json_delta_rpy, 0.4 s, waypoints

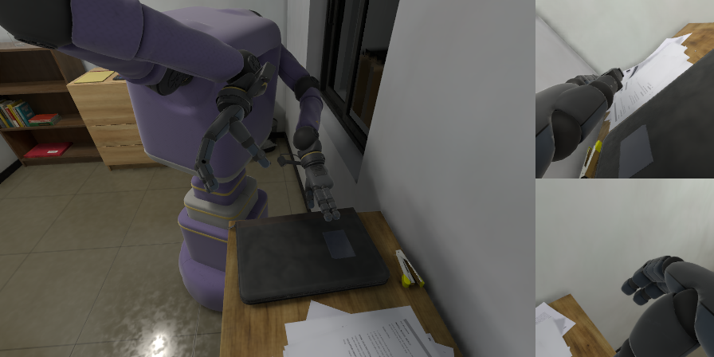R 370 -450 315, 58 -38 -72, -52 -85 3, 83, tips 17 -11 104, 26 92 107, 7 92 107. L 476 -250 78, 24 -32 -92, -53 75 -40, 27, tips 51 -88 64, 26 -130 84, 7 -130 84. Camera 551 -752 569, -31 73 -61, 93 38 -3

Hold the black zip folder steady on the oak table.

{"right": {"position": {"x": 0.1, "y": 0.0, "z": -0.1}, "rotation": {"roll": -0.1, "pitch": -0.1, "yaw": 0.0}}, "left": {"position": {"x": -3.1, "y": 2.3, "z": -96.7}, "grip": 0.31, "thumb": {"thumb_x": -0.7, "thumb_y": -1.1, "thumb_z": -0.8}, "index": {"index_x": 0.0, "index_y": 1.0, "index_z": 0.0}, "middle": {"middle_x": 0.0, "middle_y": 1.0, "middle_z": 0.0}}}
